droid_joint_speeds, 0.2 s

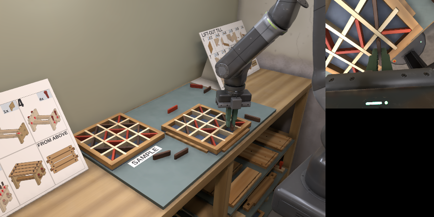R joints -9 29 112 0 40 48, 419 -7 55, 0 0 -100, -63 -78 0, 7. Torso joints 487. Base. Camera -85 767 575, 66 -59 -46, -67 -74 -1

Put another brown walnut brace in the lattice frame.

[0.00, 0.02, 0.00, 0.00, -0.02, 0.00, 1.00, 0.000, 0.000, 0.000, 0.00]
